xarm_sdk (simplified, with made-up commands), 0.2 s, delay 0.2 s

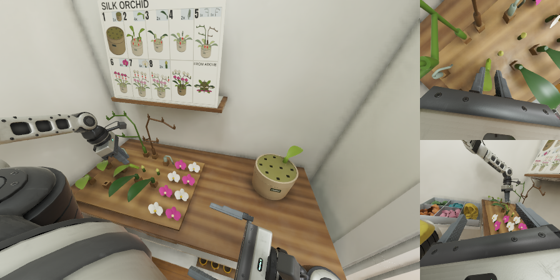R 202 125 179, -24 97 2, 89 21 42, 110. L 258 600 96, 29 -11 -95, -49 -87 -5, 22. Base. Head 35 36. Camera 111 51 519, 66 47 -59, 58 -82 0
right.set_servo_cartesian([201.7, 124.9, 179.4, 87.8, -65.4, -164.2])
right.set_gripper_position(850)
left.set_servo_cartesian([257.6, 600.2, 96.3, -176.9, -17.7, -30.6])
left.set_gripper_position(172)
base.move(0.0, 0.0, 0.0)
head.move(35.3, 36.3)

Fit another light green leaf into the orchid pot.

right.set_servo_cartesian([201.5, 125.0, 179.5, 87.7, -65.4, -164.1])
left.set_servo_cartesian([259.7, 606.1, 89.0, -176.7, -17.5, -30.7])
